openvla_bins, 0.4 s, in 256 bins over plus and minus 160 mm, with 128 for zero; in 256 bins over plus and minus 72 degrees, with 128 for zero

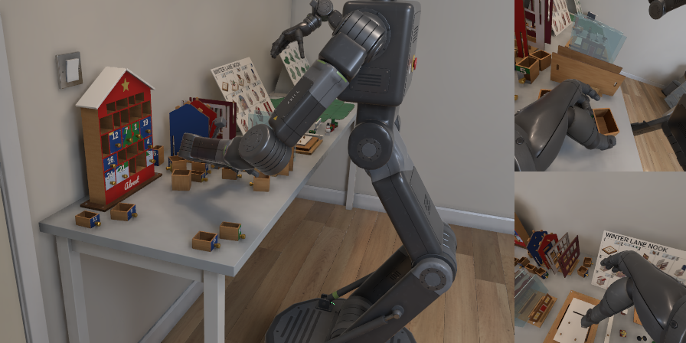R 116 -446 1893, -20 97 -14, -94 -15 32, 96, tips 15 -12 123, 21 106 124, 4 106 125, -13 107 122, -28 104 102. L -3 -11 1507, 83 53 15, -6 35 -93, 51, tips 15 -2 124, 15 -92 126, 6 -43 74, -10 -40 66, -21 -39 59. Base. Camera 587, 3 -93 -35

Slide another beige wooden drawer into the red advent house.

128 128 128 128 128 128 255 128 128 128 128 128 128 128 128 128 128 128 128 128 128 128 127 130 128 128 128 128 129 128 125 128 128 129 128 128 128 128 128 128 128 128 128 128 128 128 128
